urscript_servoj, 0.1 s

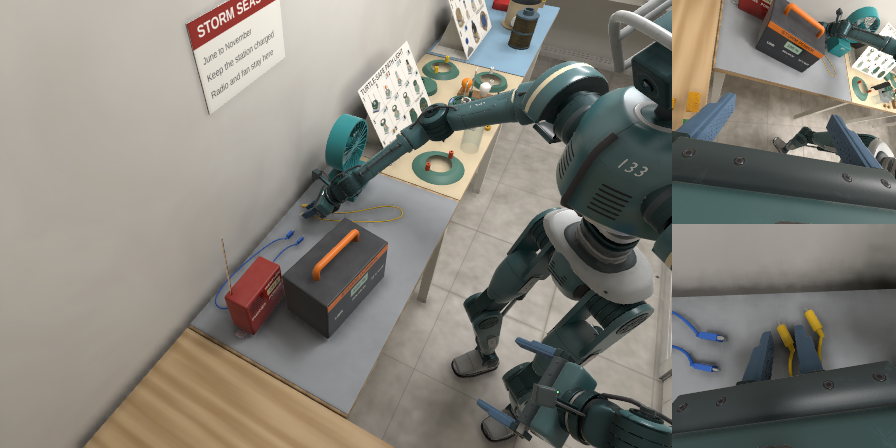R joints 48 43 -76 50 26 -35 -104, 606 -489 26, 57 -37 -74, -54 -84 0, 26. L joints 27 66 -12 104 -67 78 -25, 447 277 359, 22 -76 -61, -78 -52 35, 110. Torso joints 479. Base. Camera 791 482 1053, -18 -64 -74, -96 28 -1
servoj([0.8401, 0.7443, -1.3211, 0.8673, 0.4605, -0.6065, -1.8200]) # right
rq_move(195) # right
servoj([0.4730, 1.1484, -0.2157, 1.8178, -1.1661, 1.3561, -0.4292]) # left
rq_move(0) # left
set_torso([0.479])
set_base([0.000, 0.000, 0.0000])

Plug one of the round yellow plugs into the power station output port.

servoj([0.8397, 0.7231, -1.3224, 0.8302, 0.4616, -0.5889, -1.8252]) # right
